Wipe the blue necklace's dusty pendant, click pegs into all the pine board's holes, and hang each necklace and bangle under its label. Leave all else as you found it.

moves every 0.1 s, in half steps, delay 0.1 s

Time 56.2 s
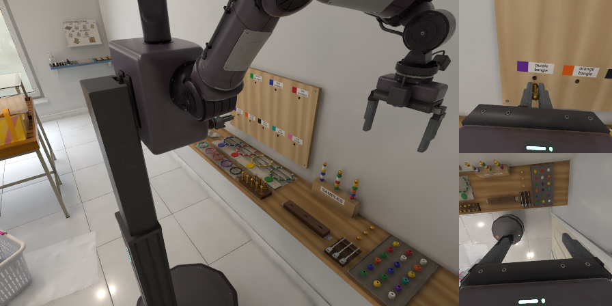C531 R585572378500600500557500418110e512494352 L497658615583500556556500417011e418620512

L519496512
L515500509
L509500508
L506498506
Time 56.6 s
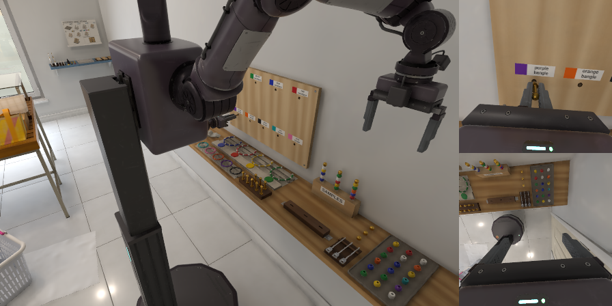C531 R584572377500600500557500418110e512494352 L501657617583500556556500417011e421618516

L505496503
L503496502
L502498501
hold
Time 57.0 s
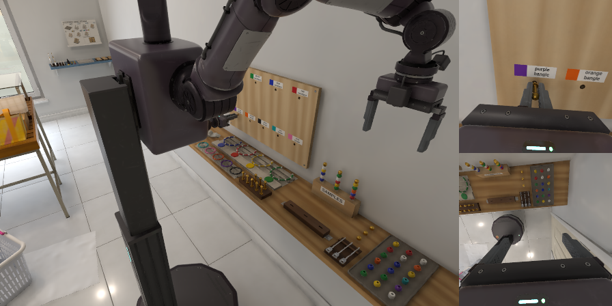C531 R584572377500600500557500418110e512494352 L502657618582500557557500418011e422618517

hold
L507498504
L514498508
L521498515
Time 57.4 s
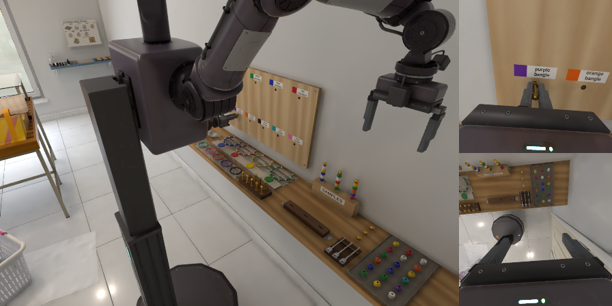C531 R584572377500600500557500418110e512494352 L503657619583500556556500417011e423617518

L524498517
L524496517
L524496515
hold
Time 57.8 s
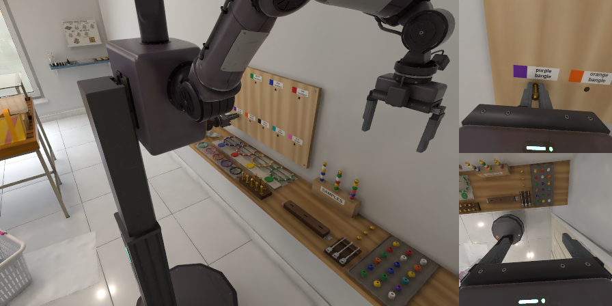C531 R583571377500600500557500418110e513494352 L505658620583500556556500417011e425615522

L520496513
L510496504
L498496496
L497496493
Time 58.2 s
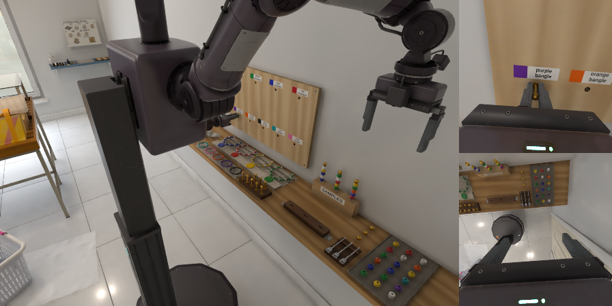C531 R584572377500600500557500418110e513494352 L505658621582500557557500418011e425615522

hold
hold
hold
L501496494500500500513
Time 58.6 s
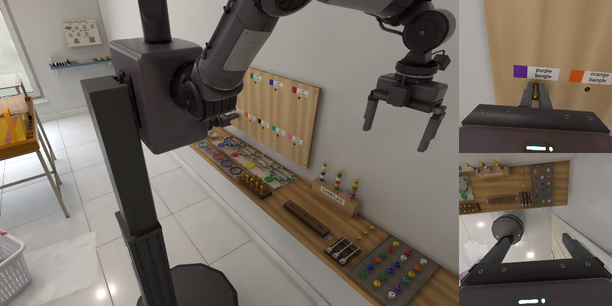C531 R584571377500600500557500417110e512494352 L505658621582500557557500418011e424616520

hold
hold
hold
hold
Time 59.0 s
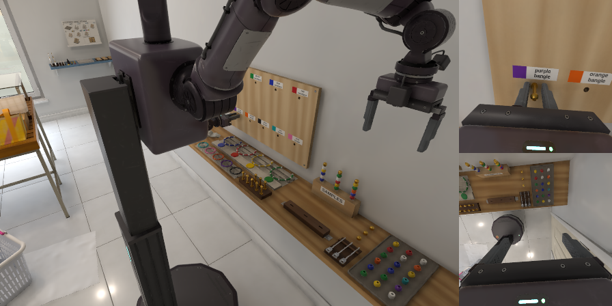C531 R584572377500600500557500418110e512494352 L505657620582500557557500418024e424616519

hold
L495500497
L474500481
L453500459497502501497
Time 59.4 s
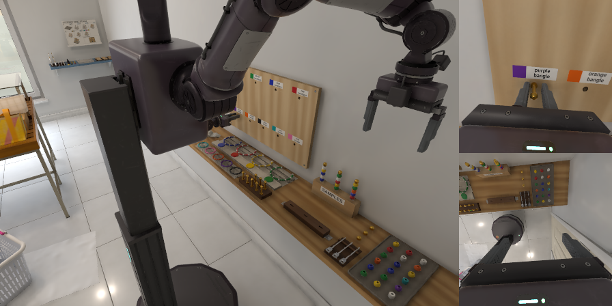C531 R584572377500600500557500418110e512494352 L504657619582500557557500418024e424617519

L452508426490510513500e455530425
L468514396483518524500
L499524377475522534500
L525526379471520539500
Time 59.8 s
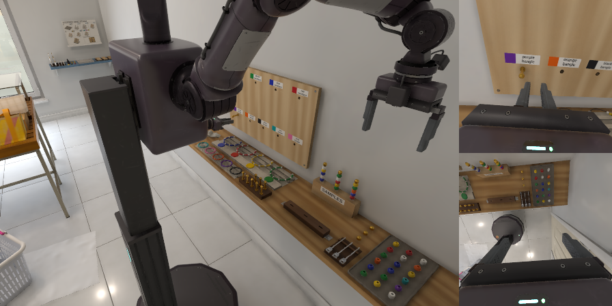C531 R584571377500600500557500418110e512494352 L496660601586517548549499413021e414623503

L538530382472518541500
L538530382473516544500
L535526383471512543500e506502464
L532524383472508541500e516502467
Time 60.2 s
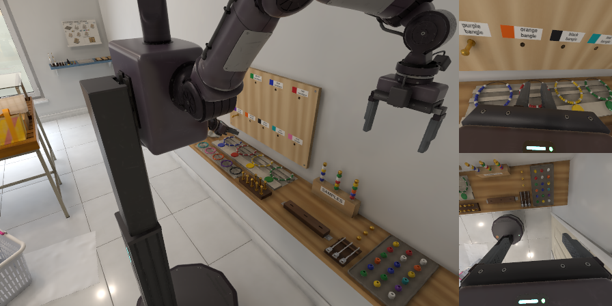C531 R585572377500600500557500418110e513494352 L504666575579553530539493408021e409624490

L530524382474504543500e521502473
L530522382475502544500e525504478
L529520384478500543500
L530520387478498543500
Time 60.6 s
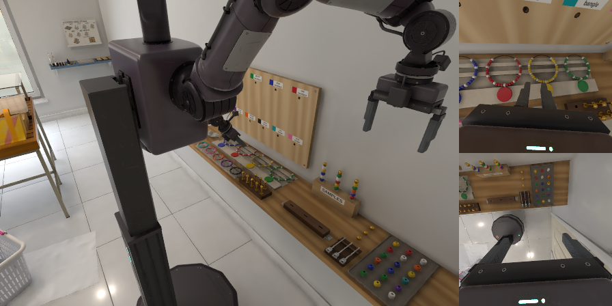C531 R584572377500600500557500418110e512494352 L511671548558580515540488409021e413625483

L529518389480494544500
L526514394484492542500
L522512403487492539500
L522510410491490537500
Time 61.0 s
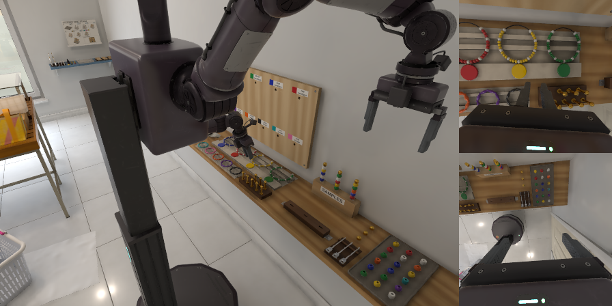C531 R585572377500600500557500418110e512494352 L518675524529596505548490413021e419625484

L519508420494488532500
L516508432497488528500
L511516448496494521500
L508524465494498513500
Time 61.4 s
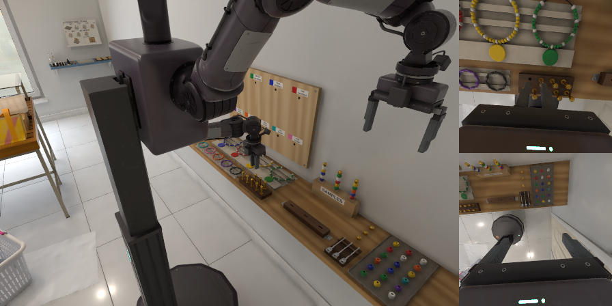C531 R585572377500600500557500418110e512494352 L523677507505600503557500418021e430624489

L503524480494500506500
L500518493496500502500
L497510498
hold
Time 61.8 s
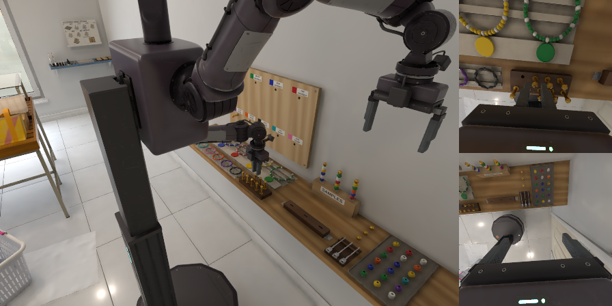C531 R584572377500600500557500418110e512494352 L524682503499600500557500418021e435623488

hold
L496522500
L496546500
L494552501
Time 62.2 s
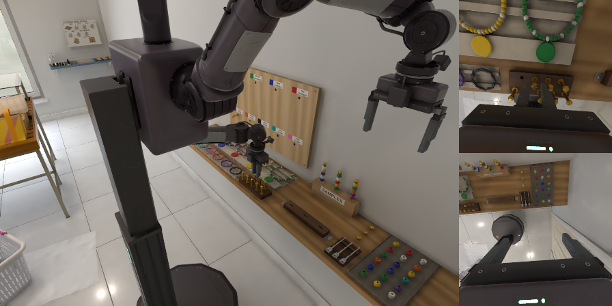C531 R584572377500600500557500418110e512494352 L523686503499600500557500418021e435623488

L496544502
L497526501
hold
L497498501
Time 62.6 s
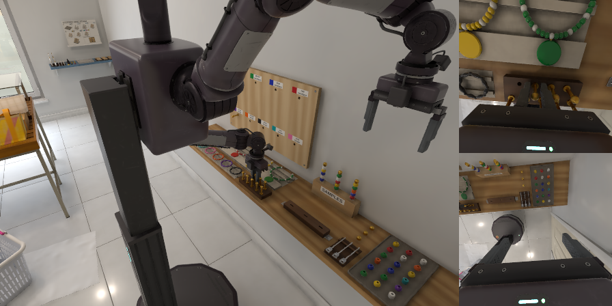C531 R585572377500600500557500418110e512494352 L523694503499600500557500418021e435623490

L497498501501500498479
hold
hold
hold
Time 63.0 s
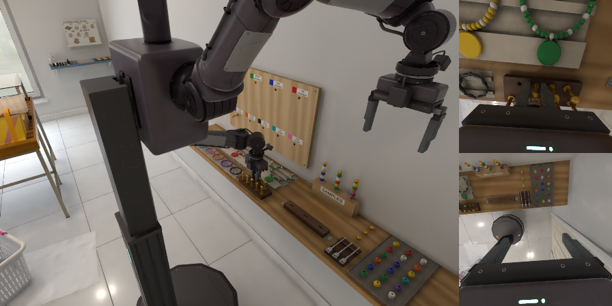C531 R584572377500600500557500418110e512494352 L523694503500600500557500418021e435623490

hold
hold
hold
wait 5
L499472502
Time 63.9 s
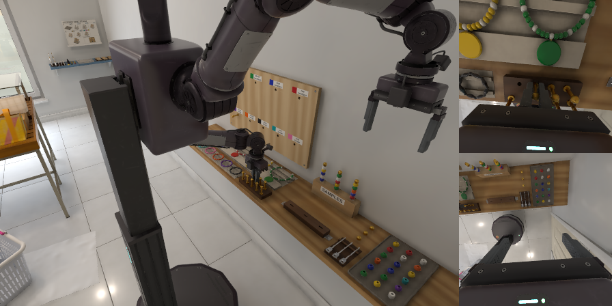C531 R584572377500600500557500418110e512494352 L523694503500600500557500418011e435623490

L499442506500502496500
L498424518503506480500
L497422536505510465500
L493438564507510455500
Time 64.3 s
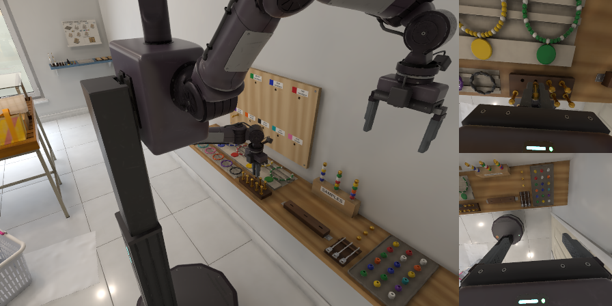C531 R585572377500600500557500418110e512494352 L524684505507600501555497417011e431624489

L488458591509510451500
L484472605513508452500e448500489
L484478610515504453500e453498499
L480480612517500454500e456496503
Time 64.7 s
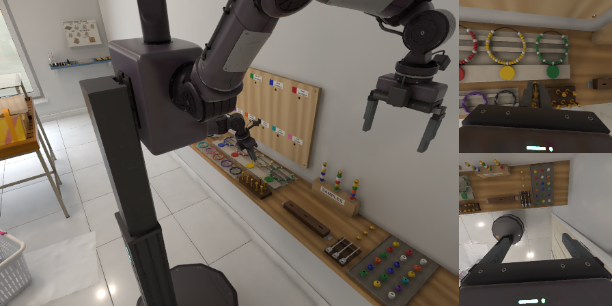C531 R584572377500600500557500418110e512494352 L522673523541591506546485412011e417625484

L477478610521498454500e457496509
L477474610527496453500e459496512
L476474612528492454500
L474472611531488453500
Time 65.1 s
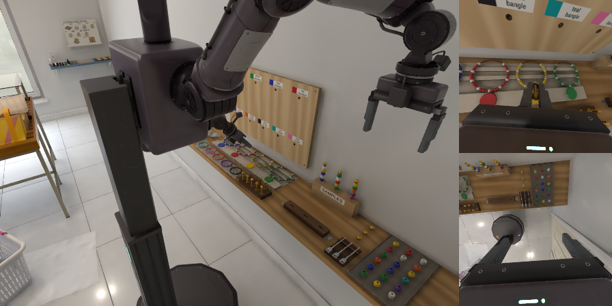C531 R584572377500600500557500418110e512494352 L518668548570569520541484410011e408624486

L473470608534486453500
L471472600535482456500
L473472589535480458500
L478474578535478463500
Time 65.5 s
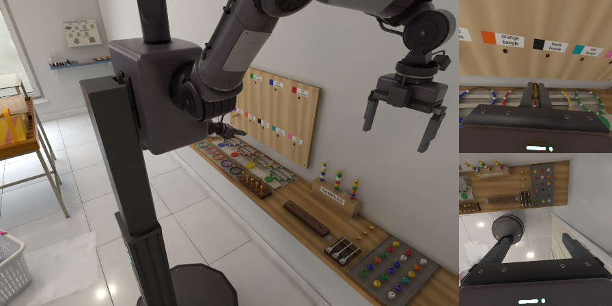C531 R584572377500600500557500418110e512494352 L512662572585534541546492411011e404623488

L486476569533478469500
L499484556523486479500
L512490541510496487500
L515494528504500493500
